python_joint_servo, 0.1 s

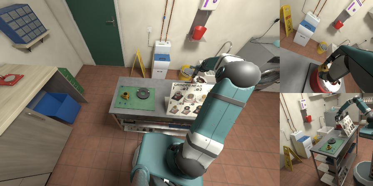R joints 10 38 86 19 0, 716 -105 204, -1 0 -100, 98 -19 -1, 14, tips 15 26 124, 16 65 125, 7 44 63. Torso joints 705. Base. Camera 9 192 796, 55 15 -82, 27 -96 0
arm.servo_j([0.182, 0.665, 1.507, 0.330, 0.005])
arm.gripper.move(0.014)
arm.move_thumb(0.015, 0.026, 0.124)
arm.move_index(0.016, 0.065, 0.125)
arm.move_middle(0.007, 0.044, 0.063)
torso.move(0.705)
base.move(0.000, 0.000, 0.000)

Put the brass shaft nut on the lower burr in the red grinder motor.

arm.servo_j([0.254, 0.743, 1.405, 0.351, -0.001])
arm.gripper.move(0.000)
arm.move_thumb(0.016, 0.036, 0.122)
arm.move_index(0.016, 0.056, 0.123)
arm.move_middle(0.007, 0.045, 0.063)
